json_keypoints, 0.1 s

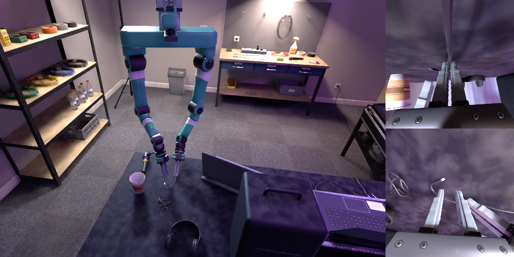R 284 -51 57, 28 19 -94, -90 39 -19, 24. L 256 14 21, 74 -20 -65, 26 97 0, 4. Base. Camera 1301 -33 1097, -82 11 -56, 12 99 3
{"right": {"points": [250.5, -73.7, 169.7, 304.1, -59.6, 61.1, 264.4, -42.6, 52.6]}, "left": {"points": [167.2, 37.8, 99.0, 258.6, 25.6, 21.3, 252.5, 2.4, 21.4]}, "base": [0.0, 0.0, 0.000]}

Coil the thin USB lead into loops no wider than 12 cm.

{"right": {"points": [250.1, -73.6, 169.6, 304.7, -47.0, 63.8, 263.8, -55.2, 49.8]}, "left": {"points": [162.6, 38.9, 101.2, 253.4, 24.9, 23.4, 248.1, 5.2, 23.5]}, "base": [0.0, 0.2, 0.000]}
